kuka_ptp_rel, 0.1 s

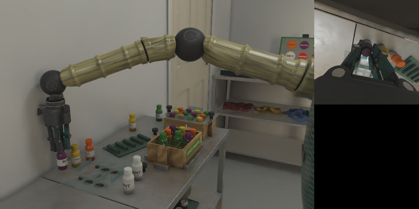R joints 109 0 42 47 -41 -73 38, 987 17 931, 0 1 -100, -14 -99 -1, 23. Torso joints 586. Base. Camera 316 845 1399, 33 -90 -30, -94 -34 -1

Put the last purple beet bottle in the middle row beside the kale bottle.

PTP_REL {A1 2.27, A2 1.45, A3 -0.03, A4 3.41, A5 0.08, A6 0.29, A7 0.82}
GRIP(19.5)
